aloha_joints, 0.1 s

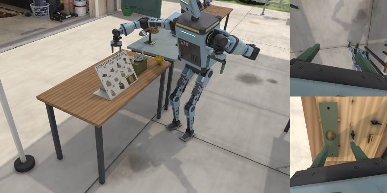R joints 87 73 -84 58 -87 73 125, 435 -671 102, 0 0 -100, -63 78 0, 70. L joints 138 82 -96 107 -79 111 -154, 379 476 381, 0 0 -100, 0 -100 0, 110. Torso joints 464. Base. Camera 1758 1308 1134, -55 -62 -55, -77 64 5
[2.402, 1.430, -1.669, 1.862, -1.383, 1.931, -2.681, 1.00, 1.511, 1.273, -1.471, 1.008, -1.521, 1.278, 2.189, 0.63, 0.464, 0.000, 0.000, 0.000]

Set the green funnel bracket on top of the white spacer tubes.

[2.402, 1.430, -1.670, 1.862, -1.383, 1.931, -2.682, 1.00, 1.487, 1.215, -1.460, 0.820, -1.484, 1.270, 2.229, 0.63, 0.464, 0.000, 0.000, 0.000]
